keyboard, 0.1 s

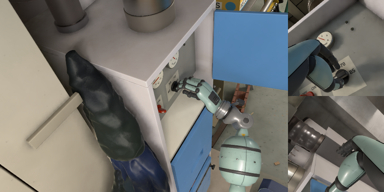R 416 387 739, -96 7 -27, -26 7 96, 96, tips 15 -12 123, 21 106 124, 4 106 125, -13 107 122. L 27 618 586, -79 27 56, 22 96 -15, 23, tips 15 -28 124, 21 -65 125, 4 -67 125, -12 -68 122. Camera 1897, -14 73 67, 98 19 0

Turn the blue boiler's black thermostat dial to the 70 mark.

L> a2 w2 z3 index 0 -1 0 middle 0 -1 0
